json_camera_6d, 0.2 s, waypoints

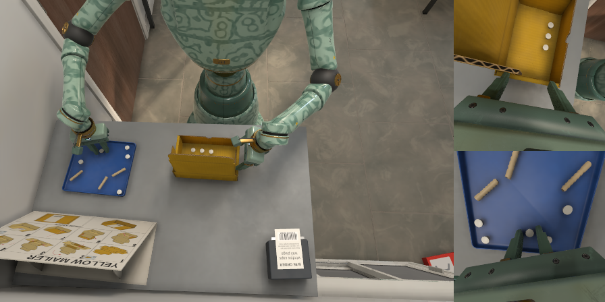R -452 -3 1096, 4 52 85, -98 18 -6, 27. L 44 14 1021, -43 31 85, 8 -92 38, 79. Base. Camera 1029, -1 -37 -93
{"right": {"position": [-0.452, -0.003, 1.096], "rotation": [0.182, 0.833, -0.522, -0.982, 0.177, -0.060], "gripper": 0.027}, "left": {"position": [0.044, 0.014, 1.021], "rotation": [-0.899, -0.225, -0.375, 0.075, -0.924, 0.375], "gripper": 0.079}, "base": [0.000, 0.000, 0.000]}

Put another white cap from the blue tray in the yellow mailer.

{"right": {"position": [-0.452, -0.002, 1.096], "rotation": [0.182, 0.833, -0.522, -0.982, 0.177, -0.060], "gripper": 0.000}, "left": {"position": [0.043, 0.017, 1.031], "rotation": [-0.906, -0.214, -0.366, 0.073, -0.929, 0.363], "gripper": 0.079}, "base": [0.000, 0.000, 0.000]}
